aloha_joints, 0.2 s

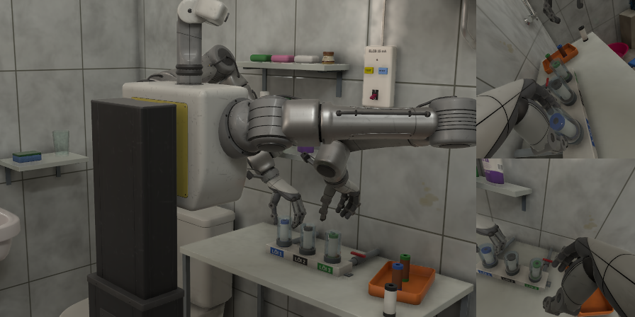R joints 71 71 -82 143 -147 66 -64, 453 -147 997, 7 37 -92, 99 -11 3, 57, tips 13 14 134, 25 87 135, 6 87 135, -11 88 131. L joints 103 41 -134 99 -146 -6 -113, 556 113 889, -1 0 -100, -34 94 0, 50, tips 13 -17 134, 26 -82 136, 6 -83 135, -11 -77 132. Torso joints 788. Base. Camera -858 -1099 1458, 69 70 -19, 71 -70 1
[1.798, 0.711, -2.339, 1.734, -2.553, -0.110, -1.975, 0.48, 0.013, -0.017, 0.134, 0.026, -0.082, 0.136, 0.006, -0.083, 0.135, -0.011, -0.077, 0.132, 1.236, 1.244, -1.425, 2.502, -2.565, 1.150, -1.113, 0.55, 0.013, 0.014, 0.134, 0.025, 0.087, 0.135, 0.006, 0.087, 0.135, -0.011, 0.088, 0.131, 0.788, 0.000, 0.000, 0.000]

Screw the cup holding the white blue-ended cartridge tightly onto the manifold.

[1.625, 0.862, -2.058, 1.865, -2.432, 0.365, -1.915, 0.55, 0.012, -0.014, 0.134, 0.025, -0.087, 0.136, 0.006, -0.087, 0.135, -0.011, -0.086, 0.132, 1.237, 1.244, -1.425, 2.502, -2.565, 1.152, -1.113, 0.55, 0.013, 0.015, 0.134, 0.025, 0.087, 0.135, 0.006, 0.087, 0.135, -0.011, 0.088, 0.131, 0.788, 0.000, 0.000, 0.000]
